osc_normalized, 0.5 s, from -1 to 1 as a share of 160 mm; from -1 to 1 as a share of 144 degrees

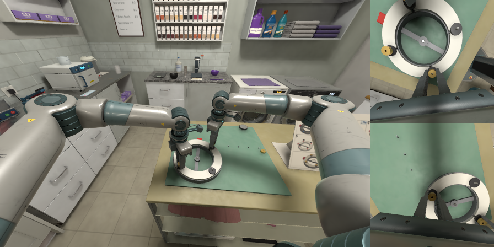R 573 -297 919, 0 0 -100, -67 74 0, 25. L 497 -96 907, 0 0 -100, -98 -21 0, 24. Base. Camera 140 -24 1417, 78 -21 -60, -26 -97 0

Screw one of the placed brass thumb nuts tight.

[-0.001, 0.000, -0.017, 0.000, 0.000, 0.000, 1.00, 0.000, 0.000, 0.000, 0.000, 0.000, 0.000, 1.00, 0.000, 0.000, 0.000]
